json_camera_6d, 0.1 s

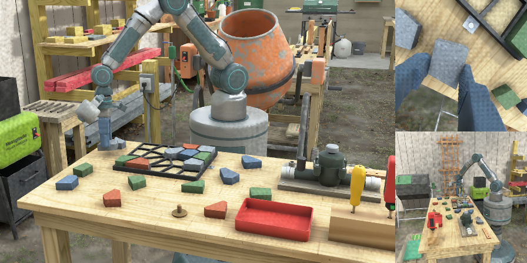R -339 45 1628, 1 98 18, 5 18 -98, 48. Base. Camera 625, -1 -95 -33
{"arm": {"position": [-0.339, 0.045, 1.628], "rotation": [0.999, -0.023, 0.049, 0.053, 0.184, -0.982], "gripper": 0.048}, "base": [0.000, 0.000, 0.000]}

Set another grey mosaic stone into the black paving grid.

{"arm": {"position": [-0.322, 0.022, 1.624], "rotation": [0.961, -0.097, 0.260, 0.273, 0.171, -0.947], "gripper": 0.037}, "base": [0.000, 0.000, 0.000]}
